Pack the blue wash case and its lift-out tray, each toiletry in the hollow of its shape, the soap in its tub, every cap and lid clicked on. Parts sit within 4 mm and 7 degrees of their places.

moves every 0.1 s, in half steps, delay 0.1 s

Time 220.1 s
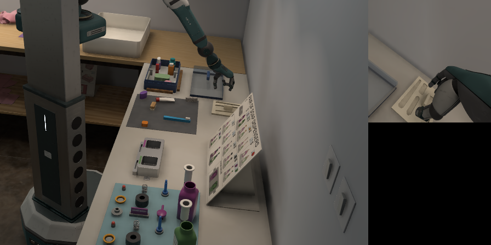C530 R573726729500599513600501490038t515510624i515583625m507544574e484607718

R534558462
R515536481
R505518494
hold
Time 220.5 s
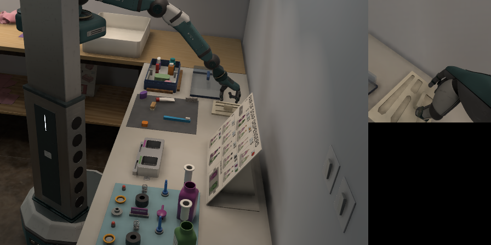C530 R580737723501599513599501487038t515510624i515583625m507544574e484626714

hold
hold
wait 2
R501508502502502499500
R501520502t500507500i500494500
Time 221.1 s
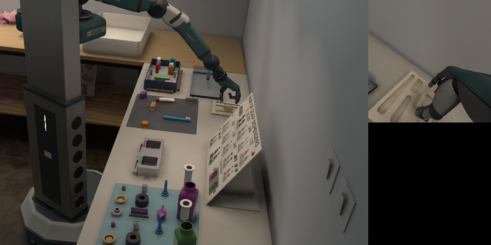C530 R580737722501599513599500487038t515510624i515583625m507544574e484627714

R499530503
R498532501499500498500
R500524500t500504500i500495500
R500510500t500503500i500496500
